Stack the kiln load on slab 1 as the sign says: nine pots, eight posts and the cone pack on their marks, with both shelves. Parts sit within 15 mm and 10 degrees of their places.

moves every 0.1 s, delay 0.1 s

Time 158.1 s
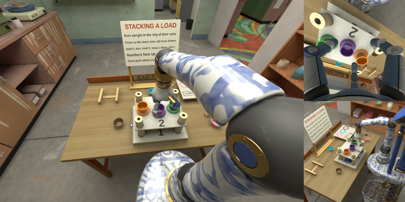C549 R513616337499600500400499495089t500447647i545526646m454526646e532533260 E494549

R556510511500493499500
R556512511500494499500
R555513511500494499500
R555514510501493499500
R555515510501493498500
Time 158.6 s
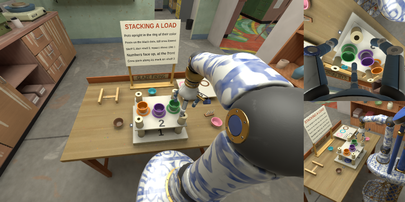C549 R542621342499600499401499483090t500447647i545526646m454526647e534533266 E494549

R555517510500493498500
R555519511500493499500
R554521511500494499500
R552522510501494499500
R551524510501493498500
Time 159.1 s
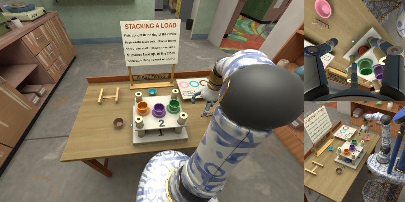C549 R573631348499600499405499470090t500447647i545526646m454526647e540536284 E494549

R551527510500494498500
R549531509500494499500
R546534509501494499500
R542538508501494499500
R538543508500495499500
